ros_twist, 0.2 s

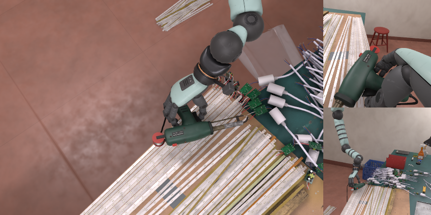R 599 102 61, 37 25 -90, 55 -84 -1, 54, tips 15 11 124, 24 80 125, 5 80 125, -14 81 122, -37 88 109. Base. Camera 886 139 1139, -26 -10 -96, -33 94 -1

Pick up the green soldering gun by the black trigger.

twist: {linear: {x: -0.015, y: -0.010, z: 0.049}, angular: {x: 0.49, y: -0.50, z: -0.03}}
gripper: {position: 0.040}
thumb: {thumb_x: 0.000, thumb_y: 0.000, thumb_z: 0.000}
index: {index_x: 0.000, index_y: 0.000, index_z: 0.000}
middle: {middle_x: 0.000, middle_y: 0.000, middle_z: 0.000}
ring: {ring_x: 0.000, ring_y: 0.000, ring_z: 0.000}
little: {little_x: 0.000, little_y: 0.000, little_z: 0.000}
cmd_vel: {linear: {x: 0.000, y: 0.000}, angular: {z: 0.00}}
